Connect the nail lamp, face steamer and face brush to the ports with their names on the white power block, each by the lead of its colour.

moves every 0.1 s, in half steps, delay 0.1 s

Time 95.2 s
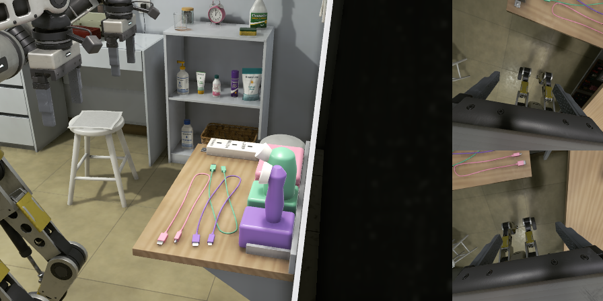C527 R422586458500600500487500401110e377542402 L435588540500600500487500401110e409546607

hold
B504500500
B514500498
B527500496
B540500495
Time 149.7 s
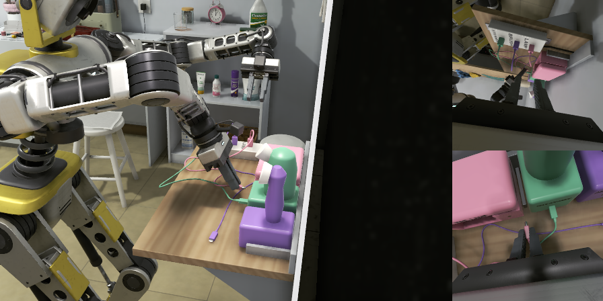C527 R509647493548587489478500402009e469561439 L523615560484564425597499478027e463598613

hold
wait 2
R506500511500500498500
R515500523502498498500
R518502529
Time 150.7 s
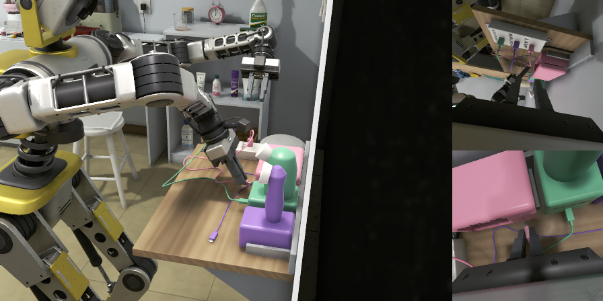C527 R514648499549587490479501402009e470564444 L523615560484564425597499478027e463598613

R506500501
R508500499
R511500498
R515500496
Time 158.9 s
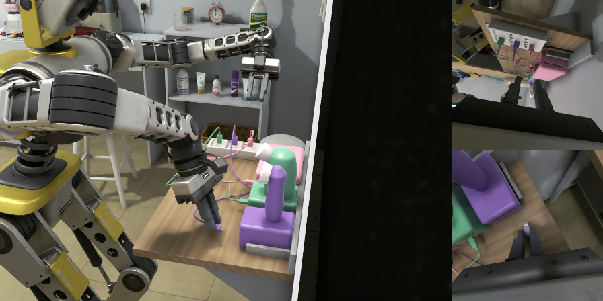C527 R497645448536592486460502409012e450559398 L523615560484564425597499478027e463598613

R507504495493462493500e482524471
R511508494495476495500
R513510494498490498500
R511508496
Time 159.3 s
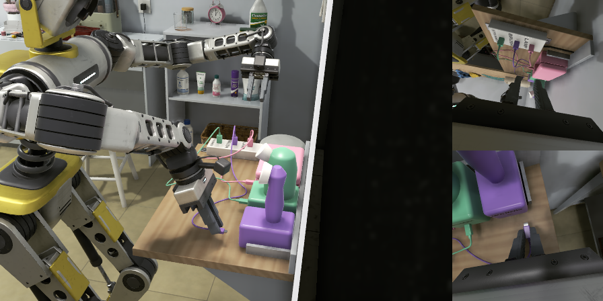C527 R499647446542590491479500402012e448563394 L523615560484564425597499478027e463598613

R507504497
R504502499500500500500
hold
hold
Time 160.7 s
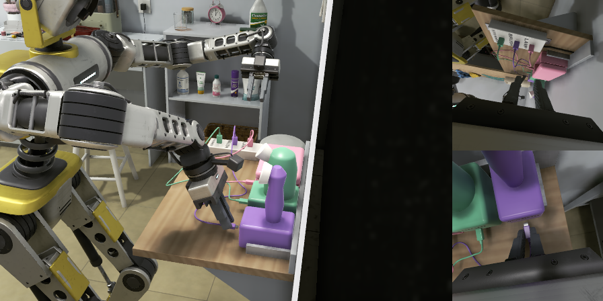C527 R504647453541591491479500402012e454564401 L523615560484564425597499478027e463598613

R508500499
R512498498
R512498498
R515500496
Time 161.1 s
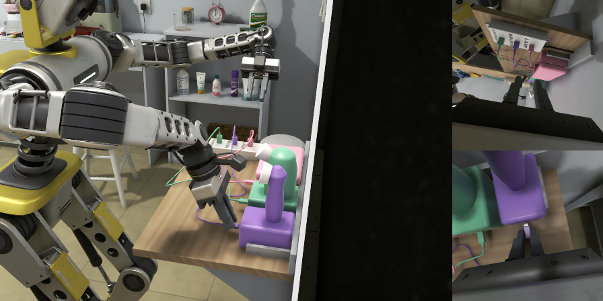C527 R506647453541591491479500402012e454564401 L523615560484564425597499478027e463598613

R521500495
R527500494
R532500493
R534500493
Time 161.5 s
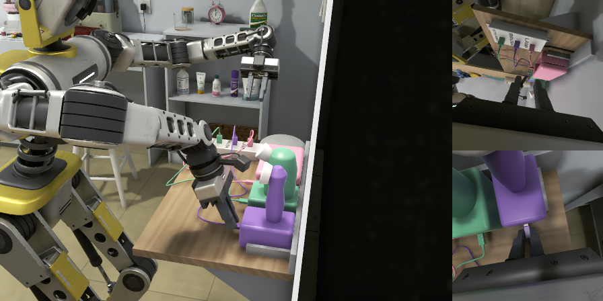C527 R507647452539592491480500402012e454564401 L522615560484564425597498478027e463598613

hold
hold
hold
R517500497
R506500499
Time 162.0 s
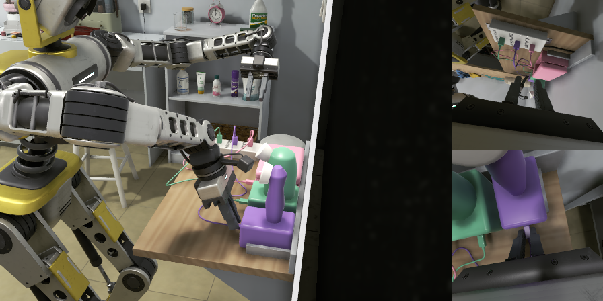C527 R508647452538592491479499402012e454564401 L522615560484564425597498478027e463598613

R504500501
R502500502501498496512
hold
hold
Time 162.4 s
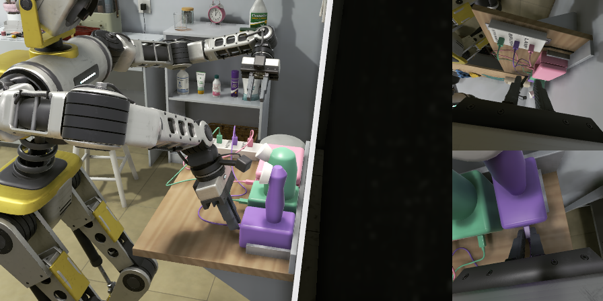C527 R508647453541591492480500402023e454564401 L523615560484564425597499478027e463598613

hold
R498498500
R492484501
R483464503
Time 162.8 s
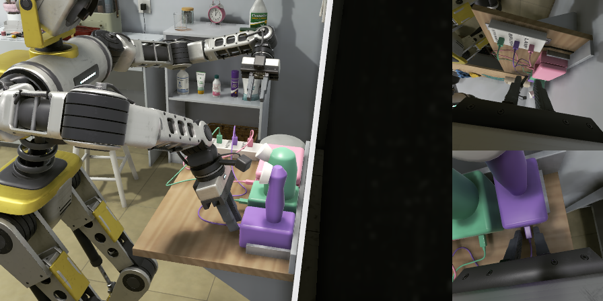C527 R508647453541591492480500402024e454564401 L523615560484564425597499478027e463598613

R473440506 L500500500
R465426506
R465426506
R469438505e475460494
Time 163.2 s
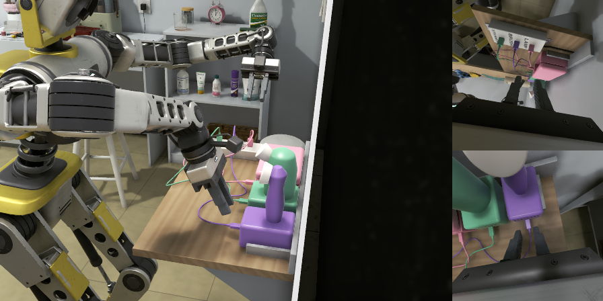C527 R501633454542591492480500402024e448556398 L523615560484564425597499478027e463598613

R479458505
R488474502
R494486501
R498494500
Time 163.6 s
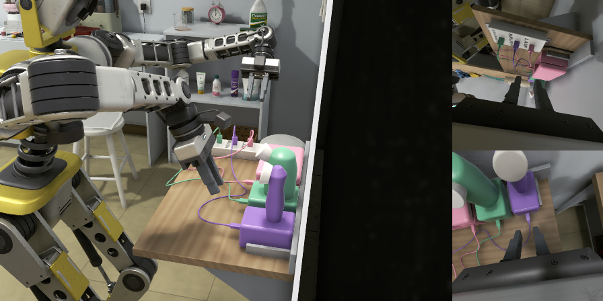C527 R497625455542591492480500402024e445551397 L523615560484564425597499478027e463598613

R500498500
hold
R500500500
hold
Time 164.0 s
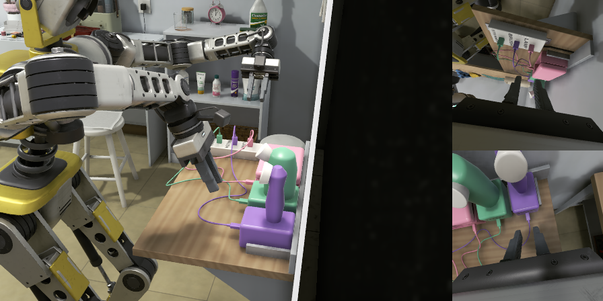C527 R497624455541591492480500402024e445551397 L523615560484564425597499478027e463598613

hold
hold
hold
hold
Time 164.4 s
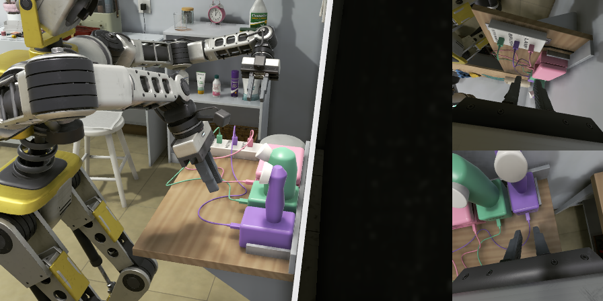C527 R497624455541591492480500402024e445551397 L523615560484564425597499478027e463598613

hold
hold
hold
hold
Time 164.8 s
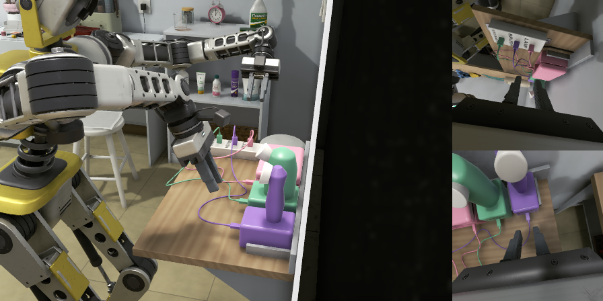C527 R497624455541591492480500402024e445551397 L523615560484564425597499478027e463598613

done
